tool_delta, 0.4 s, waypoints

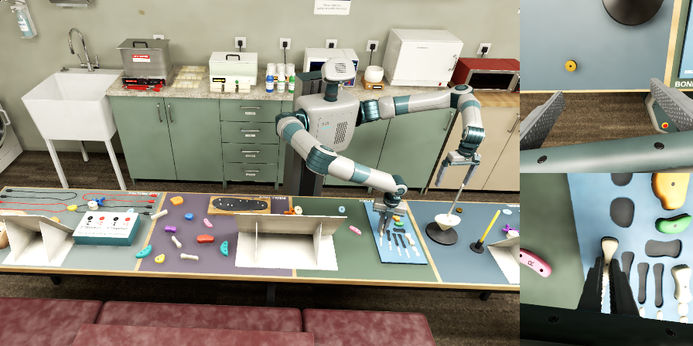R 567 1151 1083, 0 100 0, 96 0 -28, 10. L 909 1012 1254, 0 100 0, -99 0 -10, 128. Base. Camera 1178, 1 61 79, 100 -2 0

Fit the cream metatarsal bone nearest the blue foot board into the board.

R500500501500500501515 L500500500500500500500 B500500500
